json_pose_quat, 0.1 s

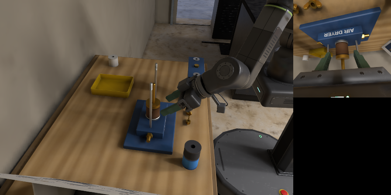R 568 314 924, 71 -16 -68, 22 97 0, 65. Base. Camera 592 883 1408, 6 -78 -62, -100 -8 0
{"arm": {"position": [0.568, 0.314, 0.924], "rotation": [0.396, 0.102, 0.911, -0.046], "gripper": 0.065}, "base": [0.000, 0.000, 0.000]}

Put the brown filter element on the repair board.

{"arm": {"position": [0.595, 0.307, 0.906], "rotation": [0.397, 0.102, 0.911, -0.046]}}
